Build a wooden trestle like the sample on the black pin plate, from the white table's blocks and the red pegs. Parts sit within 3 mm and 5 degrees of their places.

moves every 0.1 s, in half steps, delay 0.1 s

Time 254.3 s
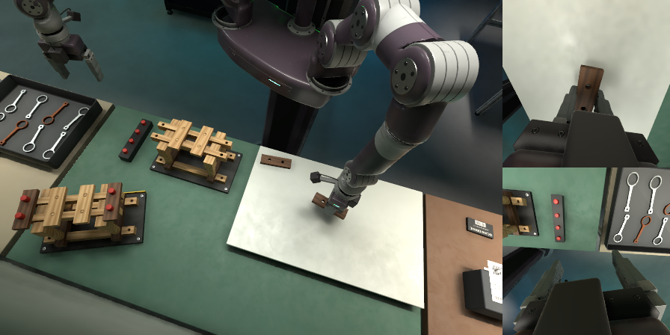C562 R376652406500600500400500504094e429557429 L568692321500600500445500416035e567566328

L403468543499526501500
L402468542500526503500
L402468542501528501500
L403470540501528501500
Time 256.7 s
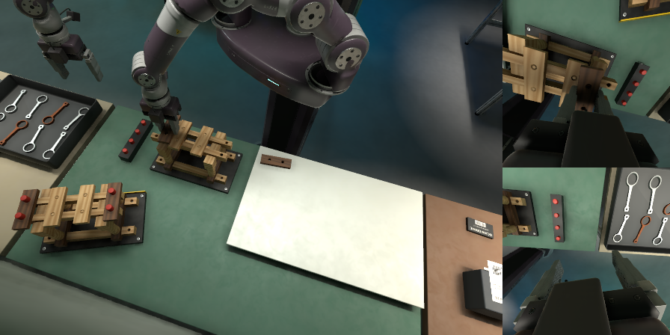C562 R375652406500600500400500504094e429557429 L441670372501600499402501522035e490565381

L467514513500510503500
L483508507
L495502503500502500500
hold
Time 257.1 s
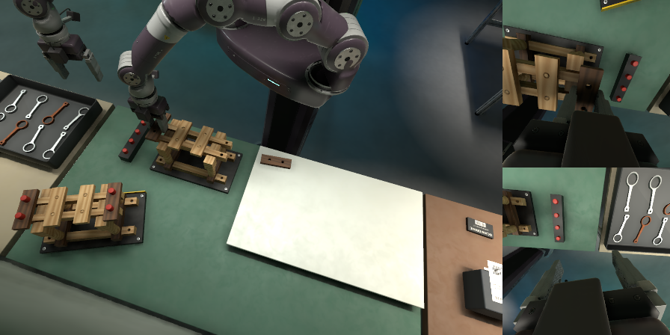C562 R375652406500600500400500504094e429557429 L433673376501600499404501529035e486573383

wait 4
L504498498
hold
L506498500
hold
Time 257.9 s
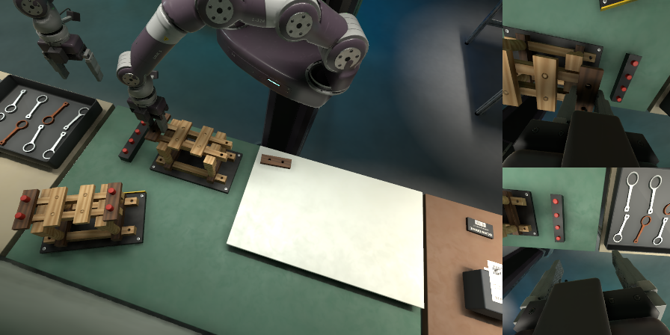C562 R375652406500600500400500504094e429557429 L432674375501600500405502530035e486573383

hold
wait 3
L503502500
L503508500
L503512500
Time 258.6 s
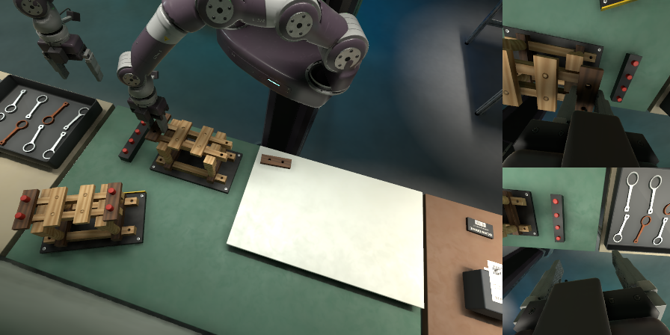C562 R375652406500600500400500504094e429557429 L433674375501600500405502530035e486574383

L503510500500498503500
L504506498
L504500498500500500500
hold
